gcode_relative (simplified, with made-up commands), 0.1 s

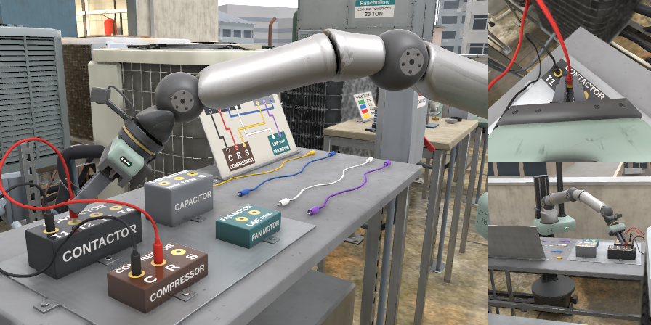R 894 201 96, 69 15 -70, 21 -98 0, 12. Base. Camera 641 851 328, 0 -97 -25, -100 0 1

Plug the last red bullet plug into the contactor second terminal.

G91 G1 X0.4 Y0.8 Z-7.7 A0.0 B0.5 C-0.1 S0.2
